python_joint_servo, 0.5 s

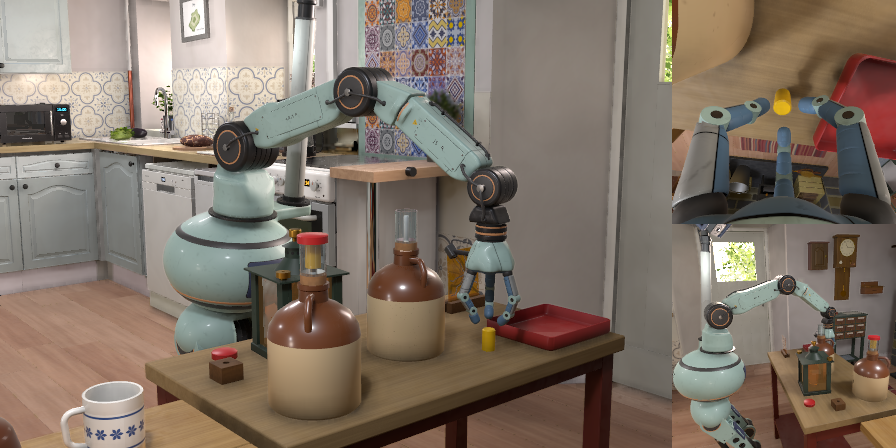R joints -6 58 62 -1 53 -57, 627 64 68, -1 0 -100, 45 89 -1, 39, tips 0 -27 146, 24 14 147, -24 14 147. Torso joints 286. Base. Camera 1492 -1214 498, -70 70 -16, 71 71 -1
arm.servo_j([-0.099, 1.010, 1.080, -0.018, 0.933, -0.991])
arm.gripper.move(0.039)
arm.move_thumb(0.000, -0.027, 0.146)
arm.move_index(0.024, 0.014, 0.147)
arm.move_middle(-0.024, 0.014, 0.147)
torso.move(0.286)
base.move(0.000, 0.000, 0.000)

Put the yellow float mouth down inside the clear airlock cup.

arm.servo_j([-0.095, 1.052, 1.055, -0.018, 0.913, -0.995])
arm.gripper.move(0.019)
arm.move_thumb(0.000, -0.017, 0.146)
arm.move_index(0.015, 0.008, 0.146)
arm.move_middle(-0.014, 0.008, 0.146)
